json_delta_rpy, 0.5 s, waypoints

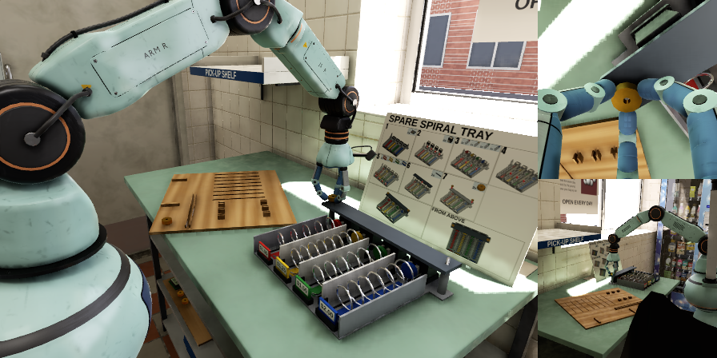R 616 70 92, 1 0 -100, -94 -35 -1, 24, tips 0 -21 146, 18 9 146, -17 10 146. Base. Camera 15 -530 451, 51 78 -35, 83 -55 0

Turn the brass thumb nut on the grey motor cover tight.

{"arm": {"position": {"x": 0.2, "y": 0.0, "z": -0.4}, "rotation": {"roll": -0.2, "pitch": 0.1, "yaw": 17.2}, "grip": 0.20, "thumb": {"thumb_x": 0.0, "thumb_y": -2.0, "thumb_z": -0.1}, "index": {"index_x": 2.2, "index_y": 1.7, "index_z": 0.0}, "middle": {"middle_x": -1.7, "middle_y": 1.1, "middle_z": -0.2}}, "base": {"forward": -0.1, "left": 0.2, "turn_left": 0.0}}
